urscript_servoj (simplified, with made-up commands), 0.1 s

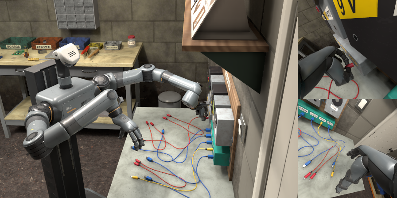R joints 79 58 -48 113 -113 95 -115, 500 -51 203, 0 0 -100, 100 0 0, 96, tips 17 -13 122, 29 106 123, 6 107 125, -18 107 121. L joints 70 77 -69 74 -126 95 -56, 609 502 78, 25 14 -96, 30 -95 -6, 0, tips 23 -34 107, 25 -56 110, 6 -44 64, -13 -41 57. Torso joints 566. Base. Camera 1255 -960 1002, -52 73 -45, 82 57 -3
right: servoj([1.3842, 1.0207, -0.8400, 1.9655, -1.9731, 1.6615, -1.9998])
right: rq_move(0)
right: set_thumb([0.017, -0.013, 0.122])
right: set_index([0.029, 0.106, 0.123])
right: set_middle([0.006, 0.107, 0.125])
right: set_ring([-0.018, 0.107, 0.121])
left: servoj([1.2272, 1.3458, -1.2053, 1.2957, -2.1978, 1.6640, -0.9818])
left: rq_move(255)
left: set_thumb([0.023, -0.034, 0.107])
left: set_index([0.025, -0.056, 0.110])
left: set_middle([0.006, -0.044, 0.064])
left: set_ring([-0.013, -0.041, 0.057])
set_torso([0.566])
set_base([0.000, 0.000, 0.0000])

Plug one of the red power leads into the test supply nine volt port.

right: servoj([1.3830, 1.0161, -0.8440, 1.9548, -1.9763, 1.6573, -2.0058])
left: servoj([1.2323, 1.3174, -1.2061, 1.2547, -2.2074, 1.6513, -0.9952])
left: set_thumb([0.027, -0.051, 0.098])
left: set_index([0.024, -0.039, 0.097])
left: set_ring([-0.013, -0.042, 0.058])
set_base([0.000, 0.000, -0.0003])
